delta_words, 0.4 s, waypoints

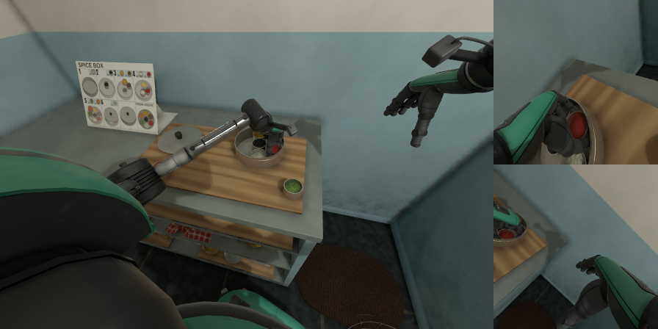R 341 250 342, 0 100 0, 10 0 100, 96, tips 15 -12 123, 21 106 124, 4 106 125, -13 107 122, -28 104 102. L 80 448 496, 0 100 0, -56 0 -83, 35, tips 15 -13 124, 15 -80 125, 6 -45 62, -11 -42 56, -22 -42 51. Base. Camera 506, -4 73 68, 100 5 0

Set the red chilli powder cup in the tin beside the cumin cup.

R right 0 L down 3 near 1 open 1t500501500i500499500m500500500r500500500l500500500
